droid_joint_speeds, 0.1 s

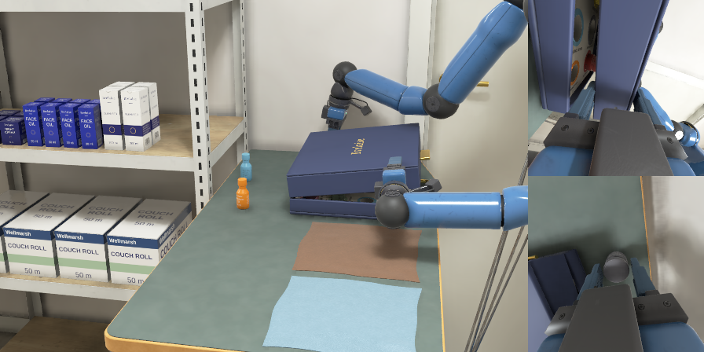R joints 29 27 76 4 -94 -26, 571 -463 53, 17 -1 -98, -3 -100 0, 52. L joints -1 -12 98 90 -89 3, 353 -12 116, 0 -100 -1, 12 -1 99, 68. Torso joints 717. Base. Camera 310 1544 661, 22 -92 -33, -97 -23 -2

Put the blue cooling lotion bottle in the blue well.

[0.00, 0.00, 0.02, 0.00, -0.01, 0.00, 0.38, 0.00, 0.00, 0.00, 0.00, 0.00, 0.00, 0.28, 0.000, 0.000, 0.000, 0.00]
